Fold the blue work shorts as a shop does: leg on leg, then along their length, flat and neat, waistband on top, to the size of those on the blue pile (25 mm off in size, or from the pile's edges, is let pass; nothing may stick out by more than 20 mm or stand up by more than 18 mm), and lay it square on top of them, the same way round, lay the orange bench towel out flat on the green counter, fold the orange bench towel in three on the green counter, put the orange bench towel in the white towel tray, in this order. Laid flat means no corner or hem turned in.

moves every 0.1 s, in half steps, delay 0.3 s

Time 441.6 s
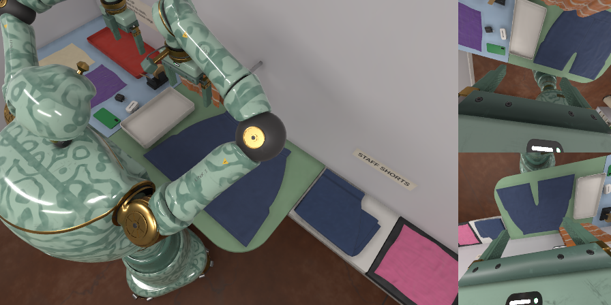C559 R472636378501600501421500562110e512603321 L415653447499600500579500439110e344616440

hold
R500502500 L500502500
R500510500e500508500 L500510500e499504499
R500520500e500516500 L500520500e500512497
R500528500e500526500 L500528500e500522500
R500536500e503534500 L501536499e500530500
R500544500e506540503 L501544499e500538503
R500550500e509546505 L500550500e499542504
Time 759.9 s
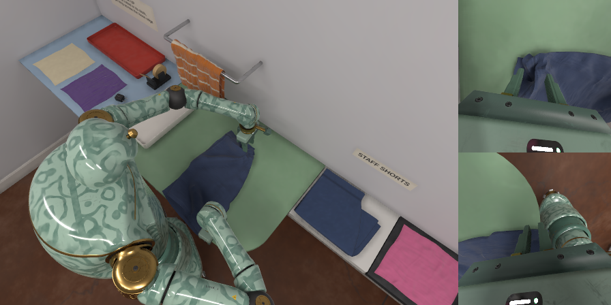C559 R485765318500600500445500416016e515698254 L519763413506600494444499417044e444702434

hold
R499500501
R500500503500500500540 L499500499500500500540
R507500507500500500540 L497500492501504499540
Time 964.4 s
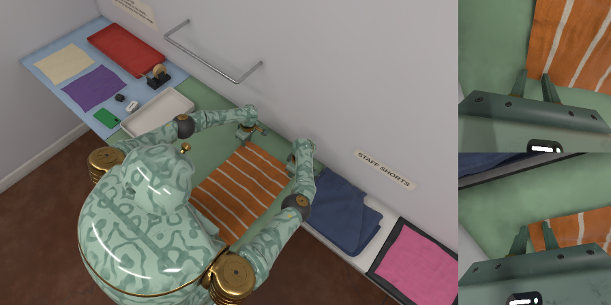C559 R569781390500600500434500425030e549707323 L518782430499600500434500425030e454708403

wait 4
R500506500500500500497 L499504499500500500497
hold
R500506500500500500497 L500504500499500501497
L500506500
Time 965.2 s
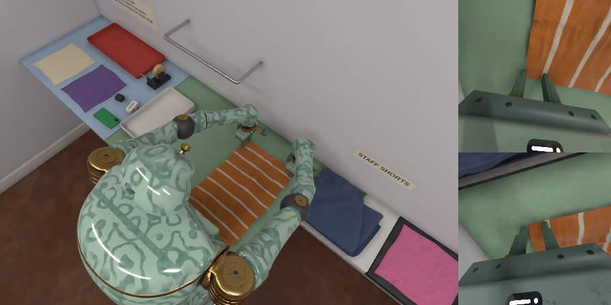C559 R569782390500600500434500425029e549707323 L518782430500600501434500425029e453709403

R500504500500500500497 L500506500500500500497
L499504499
R500506500501500499497 L499504499500500500497
hold
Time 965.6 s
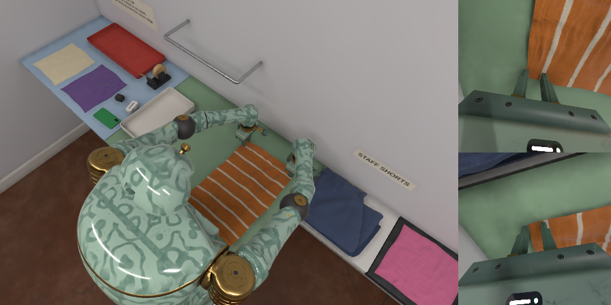C559 R569782390500600499434499425022e549707323 L518782430499600500434500425022e454708402

R500506500500500500497 L500506500500500500497
hold
R500504500500500500497 L499506499499500501497
hold
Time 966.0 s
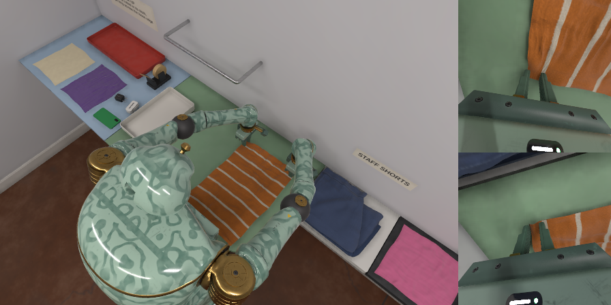C559 R569781390500600500434500425017e549707323 L518782430500600501434500425018e453709403

R501506501500500500497 L500504500500500500497
hold
R500506500500500500497 L499506499500500500497
hold
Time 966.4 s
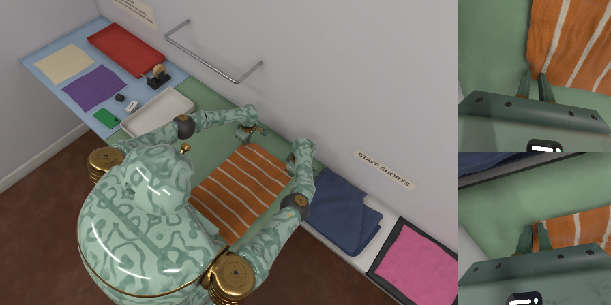C559 R569781390500600499434499425012e549707323 L518782430499600500434500425015e454709402

R501506499500500500497 L499506499499500501497
hold
L500506500500500500497
hold
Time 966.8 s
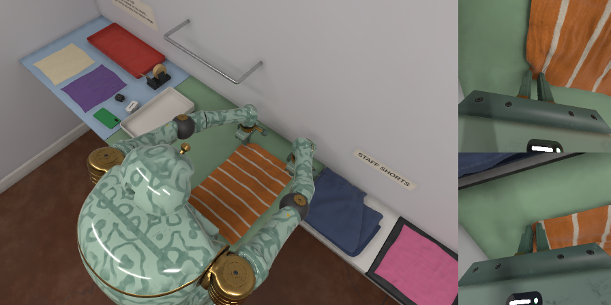C559 R569781390500600499434499425003e548707324 L518782430500600501434500425012e454709402

R500506500500500500497
hold
hold
R500506500500500500506
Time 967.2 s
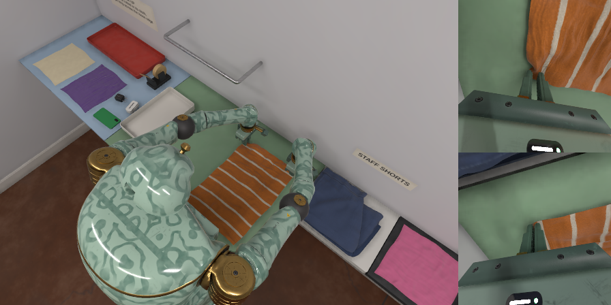C559 R569781390500600499434499425003e548707324 L518782430500600500434500425011e454709402

hold
hold
L499504499
hold
